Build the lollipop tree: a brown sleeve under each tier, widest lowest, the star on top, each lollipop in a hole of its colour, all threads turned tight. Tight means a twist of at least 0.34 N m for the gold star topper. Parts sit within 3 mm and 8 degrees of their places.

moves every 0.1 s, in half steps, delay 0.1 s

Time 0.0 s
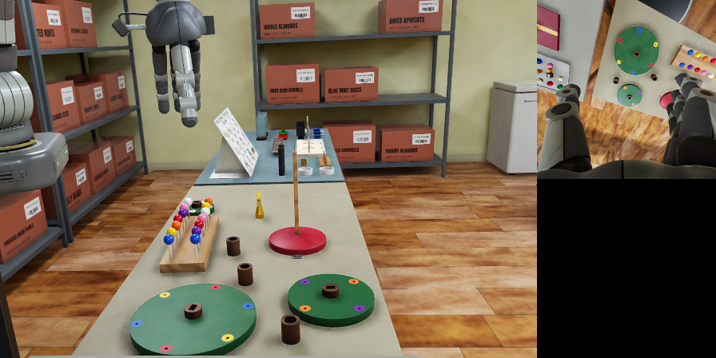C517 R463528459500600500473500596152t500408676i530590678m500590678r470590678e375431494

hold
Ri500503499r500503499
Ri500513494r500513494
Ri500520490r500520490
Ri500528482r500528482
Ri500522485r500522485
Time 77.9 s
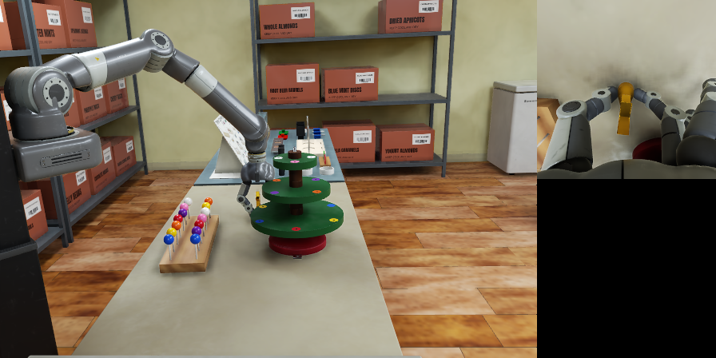C517 R488640626500600500600500501023t500474675i530620660m500521677r470617664e415505615

R499486498i500492506r500496503
R502470499500498500500i500492505r500496502
R502446496500482500500i500492505r500495503
R504424492500462500500i500492505
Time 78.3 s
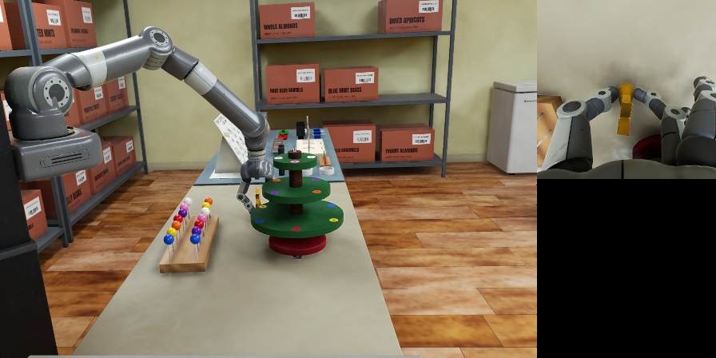C517 R488637626500600500600500501022t500475675i530611667m500521677r470610669e414503614

R507412487500446500500i500492505r500494504
R509408483500436500500i500492505r500494503e498428468
R512408476498432501500i500492504
R515412471498432501500
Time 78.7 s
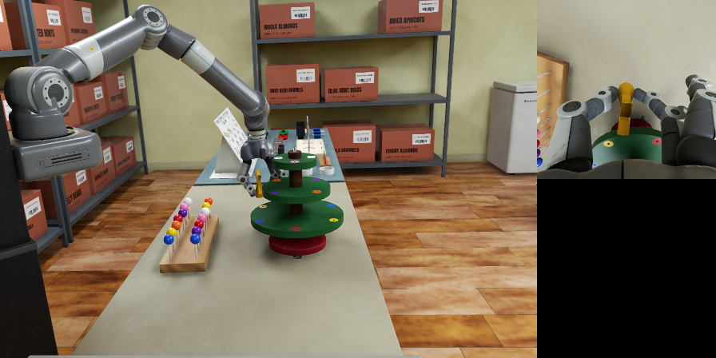C517 R489618624501600501592499539022t500475675i530602673m500521677r470604673e414487608

R520414467498432501500r500496502
R521416461498432501500i500497501r500495502
R523418457498432501500
R525420453498432501500
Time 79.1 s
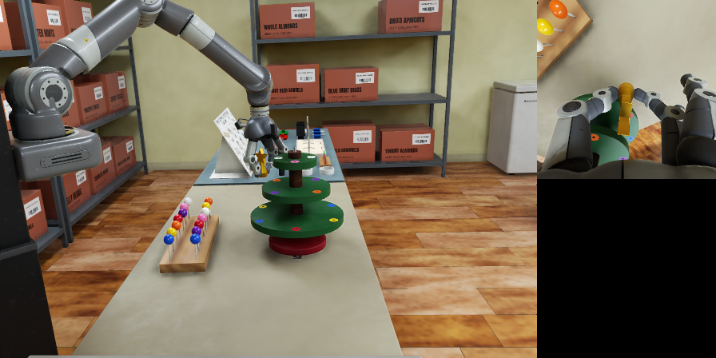C517 R493599616501600501559499581022t500475675i530596676m500521677r470599675e415472597

R526424449498432501500r500498501e508456445
R528428448498432501500e508462445
R530432444500432500500e510466444
R533434439500432500500
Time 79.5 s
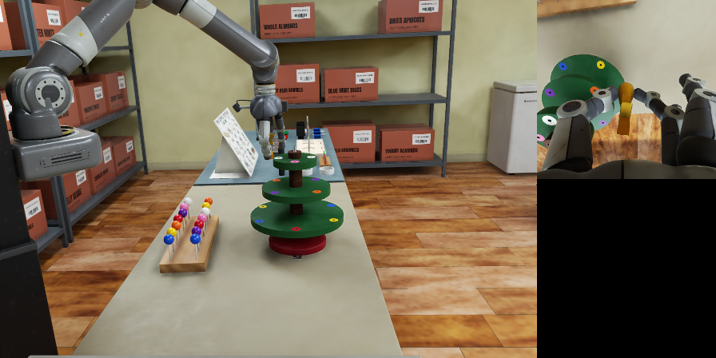C517 R499582605500600500509500600022t500475675i530594676m500521677r470595676e417461584

R534438436498432501500
R534444433498432501500
R536452429498432501500
R538458425501434502500
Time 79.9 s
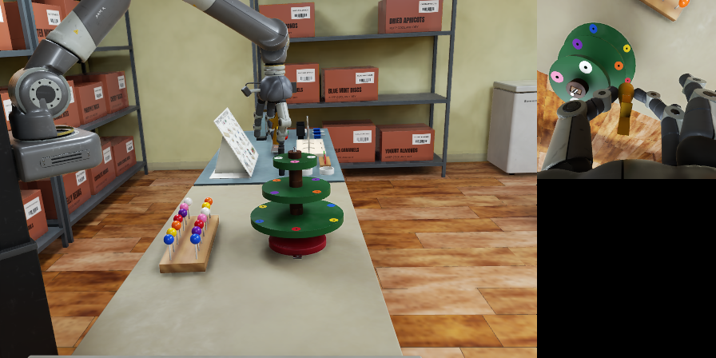C517 R506568591501600500457500590022t500475675i530594676m500521677r470595676e420455571

R539468429501438502500
R535480435500446500500
R525492450499468498500
R517498467
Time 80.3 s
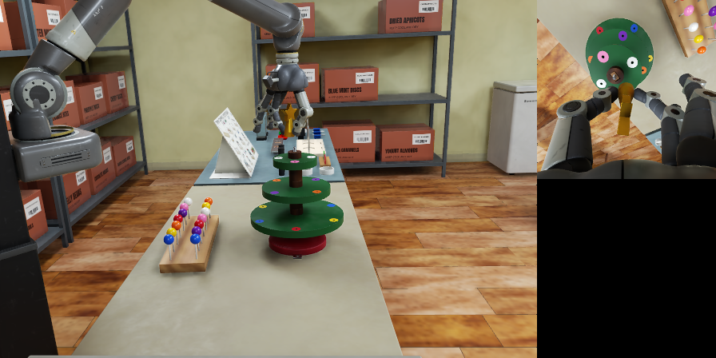C517 R515560575500600501421500561022t500475675i530594676m500521677r470595676e424454560

R507502487
R502502496
R500500500500500500500
hold
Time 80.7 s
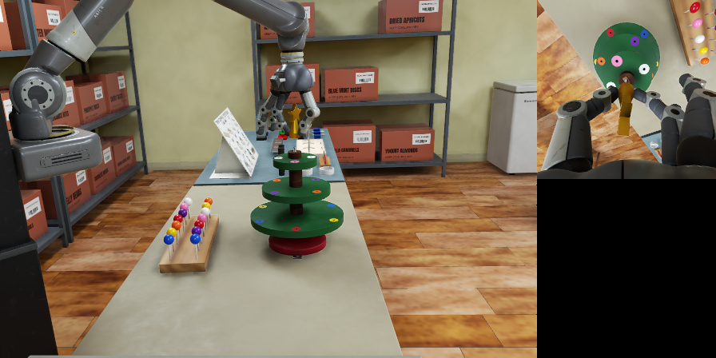C517 R517560570500600500418500557022t500475675i530594676m500521677r470595676e426455558

hold
hold
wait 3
R500508500e502504509
R499518498
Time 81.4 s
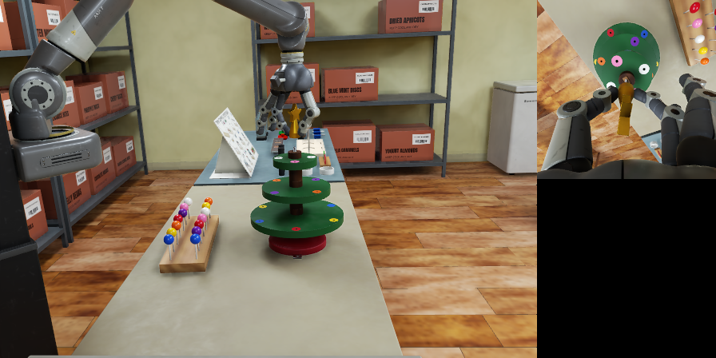C517 R517560571500600500418500557022t500475675i530594676m500521677r470595676e426455558

R498528501
R498530501
R500524500
R500516500
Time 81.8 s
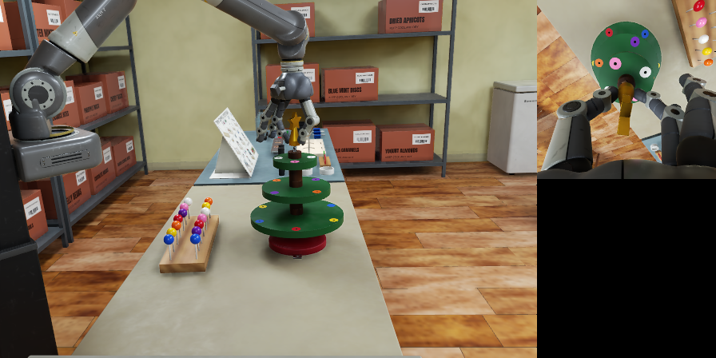C517 R517567571500600500418500557022t500475675i530594676m500521677r470595676e427456559

hold
hold
hold
R500500500
R500504500
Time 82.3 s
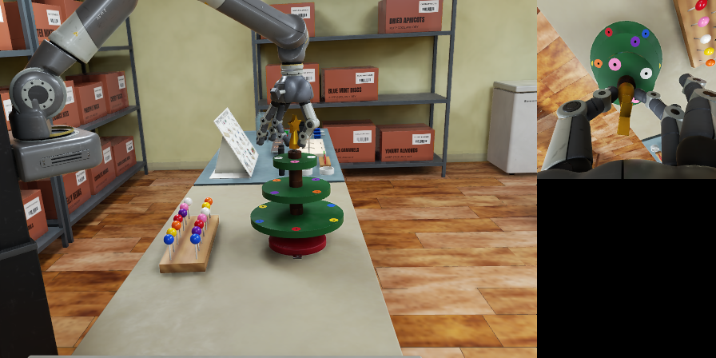C517 R517568571500600500418500557022t500475675i530594676m500521677r470595676e428457559

hold
R500504500
R500504500
R500504500
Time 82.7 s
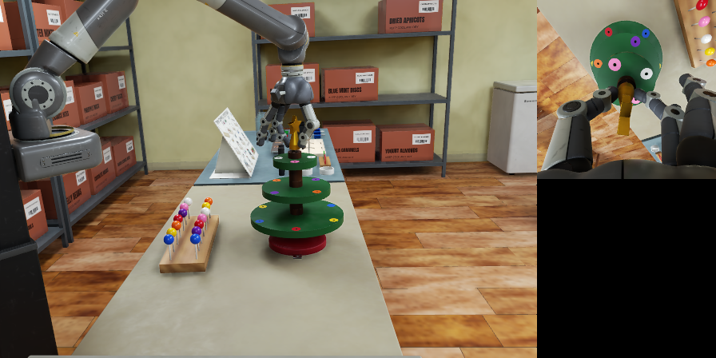C517 R517569571500600500418500557022t500475675i530594676m500521677r470595676e428457559

R500504500
R499504498
R500504500
R500506500
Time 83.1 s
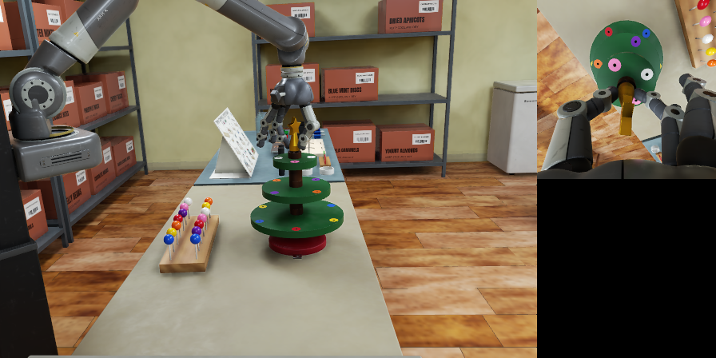C517 R517569571501600500418500557023t500476675i530594676m500521677r470595676e428457559

R500508500
R500500500500500500500
hold
hold
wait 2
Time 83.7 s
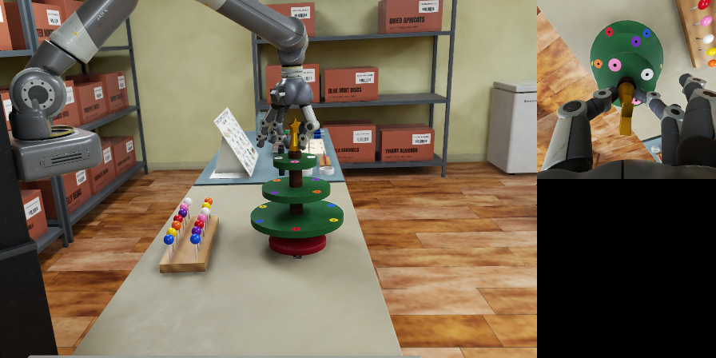C517 R517569571501600500418501557022t500476675i530594676m500521677r470595676e428457560

hold
R500500500500522503500
R500500500500548503500
R500502500500572500500
R500500500502592499500
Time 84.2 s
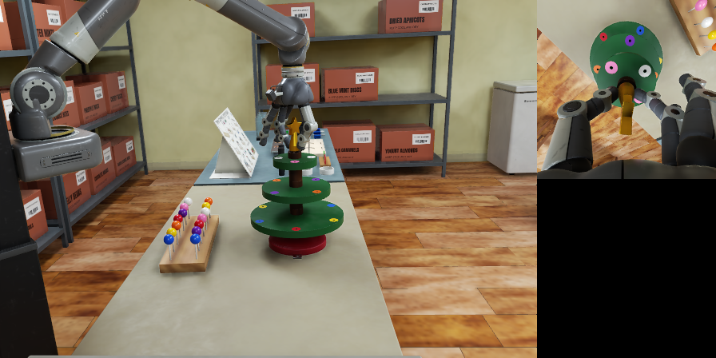C517 R517569571500600500435500576023t500476675i530594676m500521677r470595676e428458561

R500500500500602500500
R500502500500602500500e494512538
R499500498500602500500
R499500498500602500500
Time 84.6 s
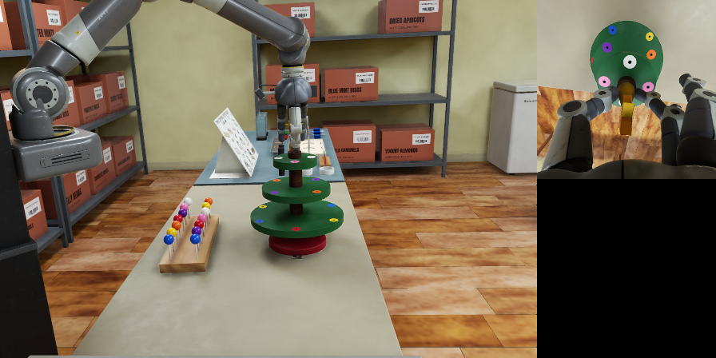C517 R517569571500600500507500600023t500476675i530594676m500521677r470595676e427460568

R499502498500602500500
R497500500500602500500
R497500500500602500500e493520541
R497502500500602500500
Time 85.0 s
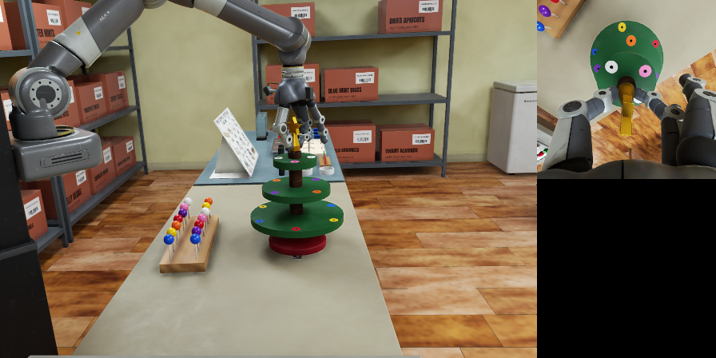C517 R517570571500600500576500565022t500476675i530594676m500522677r470595676e426463575

R497502500500602500500
R498500501500602500500
R498500501499602498500
R497502500499602498500e495530542
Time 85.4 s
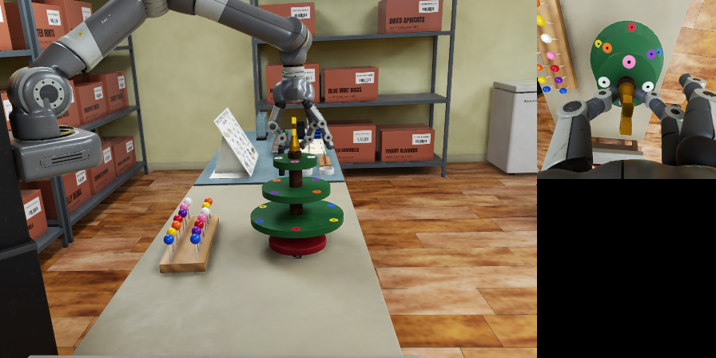C517 R517570571500600500600500491022t500476675i530594676m500522677r470595676e425468583

R497502500500602500500
R498500501500602500500
R498500501500602500500e497540538
R498502501500602500500
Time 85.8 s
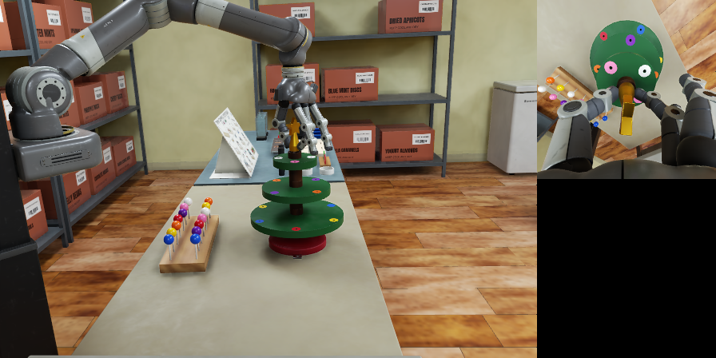C517 R517570571500600500563500422023t500476675i530594676m500522677r470595676e424475591

R498502501499602498500
R498500501500602500500
R498500501500602500500e502550529
R500502500500602500500
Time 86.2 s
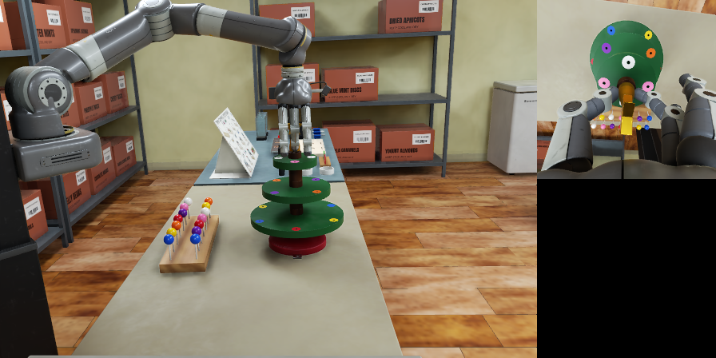C517 R517570571500600500489500401022t500476675i530594676m500522677r470595676e424484599

R498502501500602500500
R498500501500602500500
R500500500498602501500e505554519
R500502500498602501500
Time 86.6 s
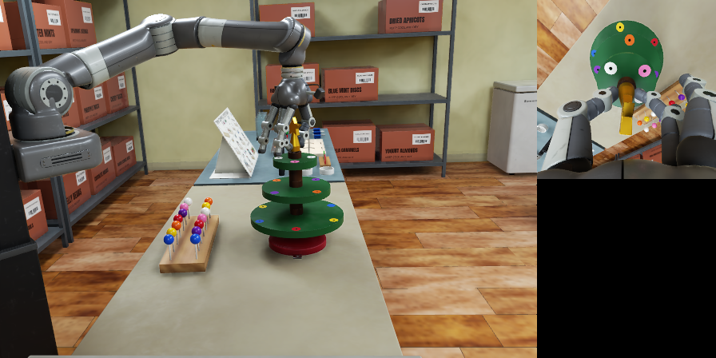C517 R517570570500600500421500439022t500476675i530594676m500522677r470595676e424495604

R500502500500602500500
R500502500500598500500
R500500500500578500500e503542508
R500500500500556500500
